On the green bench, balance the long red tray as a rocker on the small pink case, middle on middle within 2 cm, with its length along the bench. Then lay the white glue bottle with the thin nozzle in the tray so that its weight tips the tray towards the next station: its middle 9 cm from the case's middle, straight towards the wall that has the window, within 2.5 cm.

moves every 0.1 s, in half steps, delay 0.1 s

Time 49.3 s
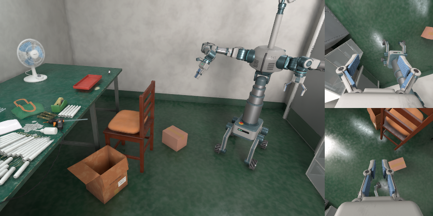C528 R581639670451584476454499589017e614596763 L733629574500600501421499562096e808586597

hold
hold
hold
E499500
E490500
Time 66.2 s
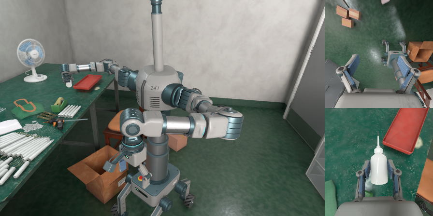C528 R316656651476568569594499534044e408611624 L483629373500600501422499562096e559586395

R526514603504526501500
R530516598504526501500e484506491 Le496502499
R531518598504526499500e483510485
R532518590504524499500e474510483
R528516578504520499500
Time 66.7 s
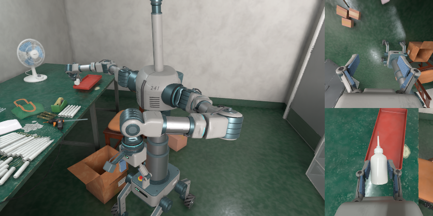C528 R324661678494566575600498509044e405613622 L483629373500600501422499562096e559586395

R521510557504514501500
R514502538502508502500
R508498519502504500500
R506498509502502500500
hold
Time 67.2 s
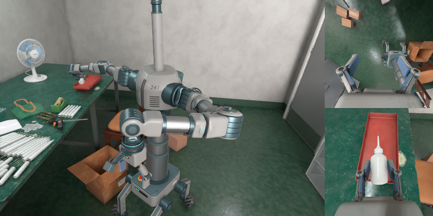C528 R327664688500564577600498501044e400613619 L483629373500600501422500562096e559585395

hold
hold
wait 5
R505520503500502500500
R507546505
R507552507500502502500
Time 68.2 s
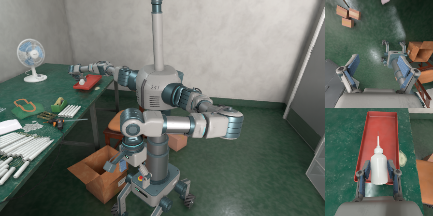C528 R328669689501564577600497500044e399615617 L483629373500600501422499562096e559585395

R507544505e485524487
R507530503e492524489
R504518501
R504512499
R504510499
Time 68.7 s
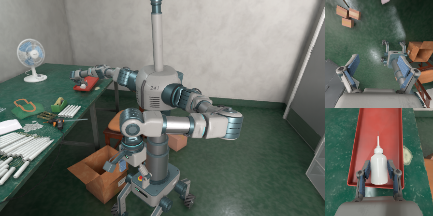C528 R328679689501564576600498500044e396620615 L483629373500600501422499562096e559586395

R504508499
R504504499
hold
hold
hold
hold
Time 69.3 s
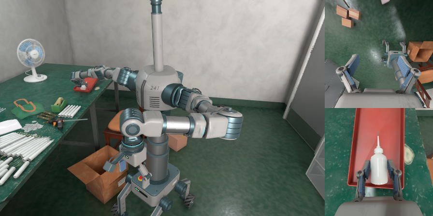C528 R328681690501565576600498500044e396621614 L483629373500600501422500562096e559586395

R504496499500500500520
hold
hold
hold
hold
hold
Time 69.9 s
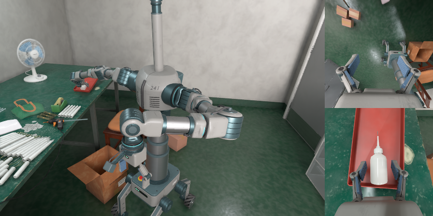C528 R328681690501565576600498500064e395621614 L483629373500600501422499562096e559586395

R506470497
R507444495
R512428489
R521426484
R532426467500500498500e559474541
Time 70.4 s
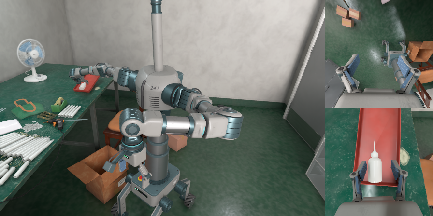C528 R329669688501565576600498500064e403613621 L483629373500600501422500562096e559586395

R546430454
R553428447
R555430446502500500500
R550440452
R541450459e535490513
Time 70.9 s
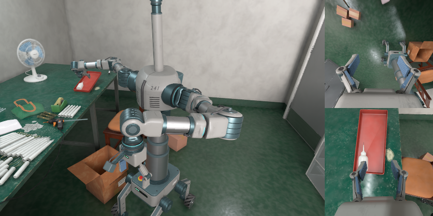C528 R341651675500564577600499501064e421606630 L483629373500600501422500562096e559586395

R531464469e524490508
R521476482e513484504
R514486489e504482501
R509490494e500482500
hold
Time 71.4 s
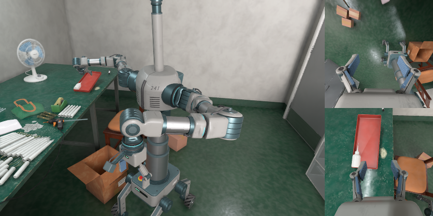C528 R347643669501564577600498501064e425602632 L483629373500600501422499562096e559586395

hold
hold
hold
R484516511498500509494
R464534525495500517500
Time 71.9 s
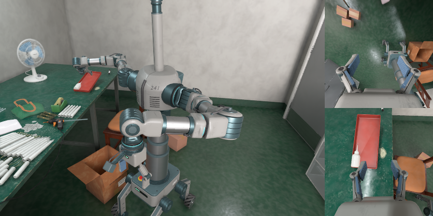C528 R345645670500565576600500500061e425603631 L483629373500600501422499562096e559586395

R450548534494500522500
R442554538495500525500
R439556541495500527500e458538484
R441554540493500528500e460540481
R446548535495500525500e459532479
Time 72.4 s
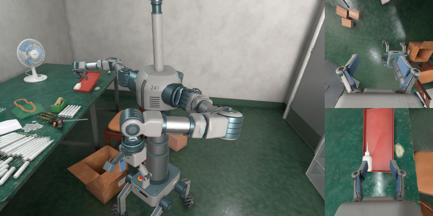C528 R328662681485568572597524498058e415611627 L483629373500600501422499562096e559586395

R451540532496498523500e461528479 Le498504498
R464528523497498517500
R479518516498498513500
R490510510500498508500
R495502505499500504500
